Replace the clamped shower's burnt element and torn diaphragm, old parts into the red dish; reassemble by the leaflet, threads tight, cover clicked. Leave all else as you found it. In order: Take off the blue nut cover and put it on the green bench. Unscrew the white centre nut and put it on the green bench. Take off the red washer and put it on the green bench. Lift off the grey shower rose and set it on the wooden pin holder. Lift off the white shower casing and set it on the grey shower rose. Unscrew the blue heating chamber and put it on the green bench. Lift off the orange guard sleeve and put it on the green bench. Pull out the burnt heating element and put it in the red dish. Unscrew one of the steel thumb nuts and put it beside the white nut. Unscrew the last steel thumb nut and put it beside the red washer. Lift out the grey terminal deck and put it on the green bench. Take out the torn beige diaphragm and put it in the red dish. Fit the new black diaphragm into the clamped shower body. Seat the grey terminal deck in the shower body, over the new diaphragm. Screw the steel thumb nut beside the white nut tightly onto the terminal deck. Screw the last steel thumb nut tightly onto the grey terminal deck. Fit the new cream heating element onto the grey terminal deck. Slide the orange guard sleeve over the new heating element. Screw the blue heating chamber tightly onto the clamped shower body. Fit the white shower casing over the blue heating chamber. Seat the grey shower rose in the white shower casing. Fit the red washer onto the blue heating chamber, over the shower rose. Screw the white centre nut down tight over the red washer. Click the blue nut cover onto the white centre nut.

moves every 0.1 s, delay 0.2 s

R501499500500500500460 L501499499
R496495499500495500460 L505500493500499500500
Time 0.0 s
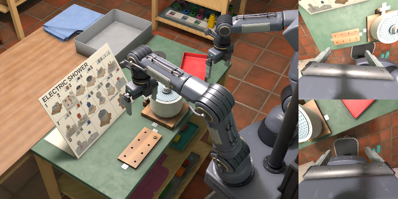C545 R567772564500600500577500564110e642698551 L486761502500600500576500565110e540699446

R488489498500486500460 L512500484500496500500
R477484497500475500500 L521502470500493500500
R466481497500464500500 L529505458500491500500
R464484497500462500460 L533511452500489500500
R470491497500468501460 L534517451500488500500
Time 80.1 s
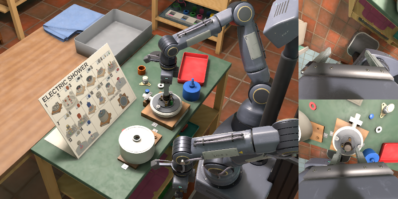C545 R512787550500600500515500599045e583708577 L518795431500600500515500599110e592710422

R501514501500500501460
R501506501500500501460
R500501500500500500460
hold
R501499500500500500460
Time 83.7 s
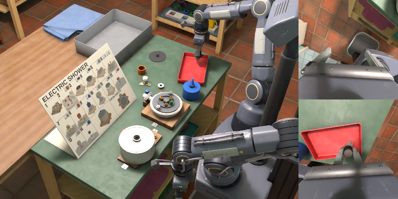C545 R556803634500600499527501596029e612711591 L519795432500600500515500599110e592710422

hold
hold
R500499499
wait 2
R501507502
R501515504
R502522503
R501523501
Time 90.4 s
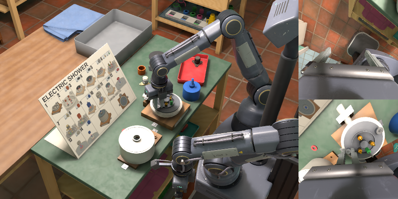C545 R503802541500600500586500551017e570708559 L518795431500600500515500599110e592710422

R500499499500437500500e496509520
R500499499500437500500
R500499499500438500500
R500499499500438500500
R500499499500438500500
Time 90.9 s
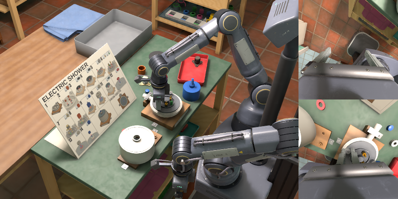C545 R503802541500600501480500598017e568712570 L518795431500600500515500599110e591710423

R500499499500438500500
R500499499500438500500
R500499499499438500500e495514517
R500499498499437500500
R500499498500437500500
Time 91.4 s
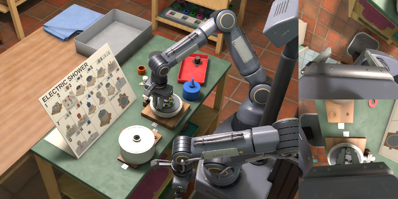C545 R503802541500600501403500526017e566718578 L518795431500600500515500599110e591710422

R500499498500438500500
R501499499500438500500
R501499499500437499500e494517515
R501498499500438499500
R501499499500437499500
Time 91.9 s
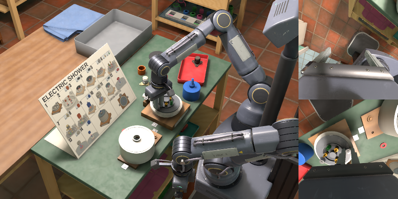C545 R503802541499600501435500424017e564725585 L518795431500600500515500599110e592710422

R501498499500438500500e493521515
R501498499500447500500
R501498499500453500500
R501499499500460500510e492522511
R501498499500475500500e493522511
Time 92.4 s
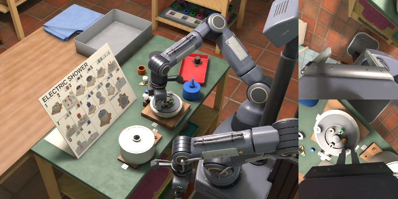C545 R503802541500600501532501405017e561733591 L518795431500600500515500599110e592710422

hold
hold
hold
hold
hold
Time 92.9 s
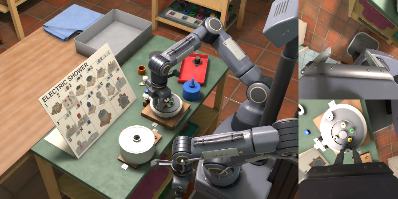C545 R503801540499600500559501419027e559739594 L518795431500600500515500599110e592710422

hold
hold
hold
R502500501
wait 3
R501499500500524500500
R501500500500549500500
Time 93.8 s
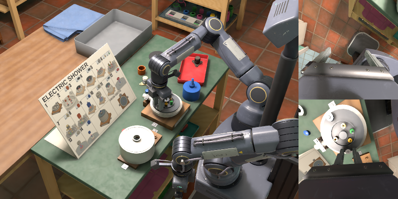C545 R503802541500600500559501419027e560739594 L518795431500600500515500599110e591710423

R500499500500562500500e505485493
R501499500499563501500
R501499500500562501500
R501500500500563500500
R501500500500562500500e504487490
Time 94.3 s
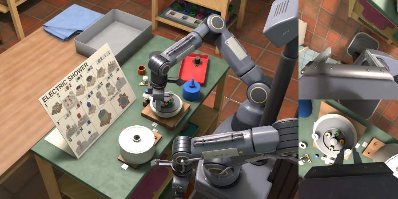C545 R503802541500600500474500404027e562731590 L518795431500600500515500599110e591710423

R501499500500562500500
R501499500500561500500
R501499500500563501500
R501500500500562501500e505487489
R501499500499562500500
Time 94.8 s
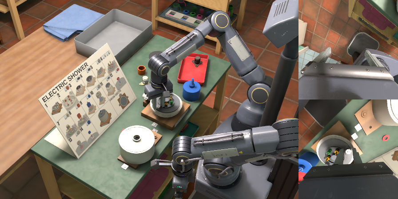C545 R503802541500600500405500470027e564725585 L518795431500600500515500599110e592710422

R501499500499562500500
R501499500500563500500
R501500499500562500500
R501500500500563500500
R501499500500562500500e503491487
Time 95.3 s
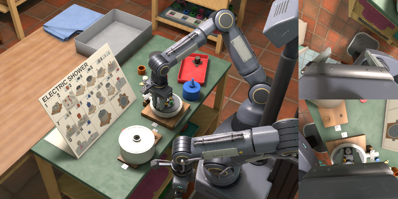C545 R503802541500600500440500580027e567717577 L518795431500600500515500599110e592710422

R501499500500563500500
R501500500500561500500
R501499500500562501500
R501499500500562501500
R501500500500563500500
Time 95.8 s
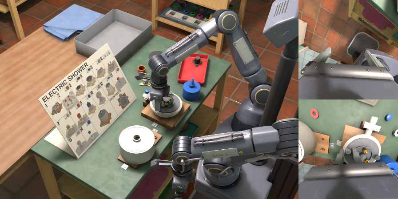C545 R503802541500600500545500589027e569712569 L518795431500600500515500599110e592710422

R501500500500562500500e502494486
R501499500500561500500
R501499501500561501500
R501499501500562501500
R501500500500563501500
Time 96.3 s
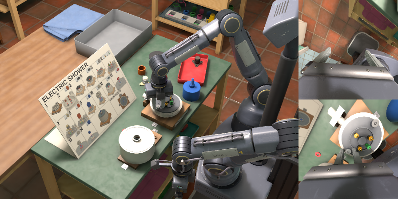C545 R503802540500600500600500509027e569709562 L518795431500600500515500599110e592710422

R501500500500563500500
R501500500500562500500
R501500500500558500473e502495469
R501500500500537501500
R501499500500514501500e502498487
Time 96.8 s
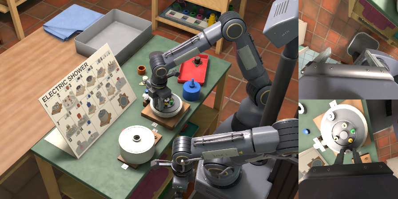C545 R503802541500600500552500414027e570706552 L518795431500600500515500599110e592710422

hold
hold
hold
hold
hold
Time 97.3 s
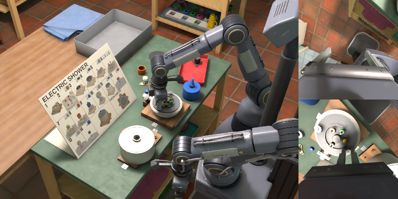C545 R503802541500600500521500402016e571705545 L518795431500600500515500599110e592710422

R501499500500475500500e499500499
R501499500500450500500
R501499500500438500500
R501499499500438499500
R501499499500438499500
R501499499500437500500
